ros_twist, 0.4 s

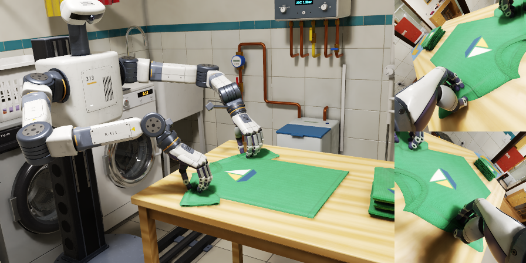R 663 -169 816, 1 0 -100, 91 42 1, 22, tips 15 27 124, 21 65 125, 4 63 125, -12 61 122, -28 63 109. L 667 141 815, 0 -1 -100, -90 43 -1, 22, tips 15 -27 124, 21 -64 125, 4 -64 125, -12 -61 122, -28 -63 109. Base. Camera 1318 -1086 1314, -55 79 -28, 83 55 -7

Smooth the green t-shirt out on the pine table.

right_twist: {linear: {x: 0.000, y: 0.000, z: 0.000}, angular: {x: 0.00, y: 0.00, z: 0.00}}
right_gripper: {position: 0.007}
right_thumb: {thumb_x: 0.000, thumb_y: 0.015, thumb_z: 0.000}
right_index: {index_x: 0.000, index_y: -0.016, index_z: 0.001}
right_middle: {middle_x: 0.000, middle_y: -0.014, middle_z: 0.000}
right_ring: {ring_x: 0.000, ring_y: -0.019, ring_z: 0.000}
right_little: {little_x: 0.000, little_y: -0.016, little_z: 0.000}
left_twist: {linear: {x: 0.000, y: 0.000, z: 0.000}, angular: {x: 0.00, y: 0.00, z: 0.00}}
left_gripper: {position: 0.010}
left_thumb: {thumb_x: -0.002, thumb_y: -0.011, thumb_z: 0.000}
left_index: {index_x: 0.000, index_y: 0.012, index_z: 0.001}
left_middle: {middle_x: 0.000, middle_y: 0.011, middle_z: 0.000}
left_ring: {ring_x: 0.000, ring_y: 0.016, ring_z: 0.000}
left_little: {little_x: 0.000, little_y: 0.016, little_z: 0.000}
cmd_vel: {linear: {x: 0.000, y: 0.000}, angular: {z: 0.000}}
